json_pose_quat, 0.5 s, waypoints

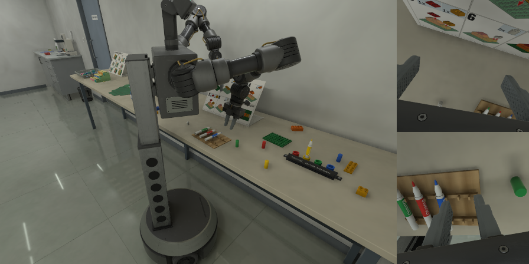R 322 -76 94, -19 10 -98, 50 -85 -19, 30. L 350 299 199, -1 0 -100, 57 -82 -1, 110. Base. Camera -55 -1015 606, 19 86 -48, 97 -22 -2
{"right": {"position": [0.322, -0.076, 0.094], "rotation": [0.076, -0.957, -0.267, 0.079], "gripper": 0.030}, "left": {"position": [0.350, 0.299, 0.199], "rotation": [0.001, -0.954, -0.300, 0.005], "gripper": 0.110}, "base": [0.000, 0.000, 0.000]}

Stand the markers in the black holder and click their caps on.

{"right": {"position": [0.240, 0.033, 0.080], "rotation": [0.075, -0.934, -0.242, 0.251]}, "left": {"position": [0.350, 0.299, 0.198]}}
